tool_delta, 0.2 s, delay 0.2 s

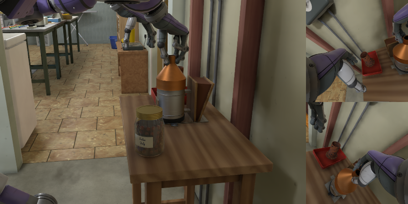R 57 158 865, 4 100 0, 83 -4 55, 15, tips 15 28 124, 24 59 125, 5 58 123, -10 43 56. L -46 136 1031, 1 100 0, -88 0 -47, 80, tips 15 1 125, 21 -94 125, 4 -94 126, -12 -95 121. Base. Camera 343, 0 32 95, 100 0 0

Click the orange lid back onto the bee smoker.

R500498499502500500485t502522493i498490497m500492498r500499500 L500499501500500500499t500499500i500500500m500500500r500501500 B500500500
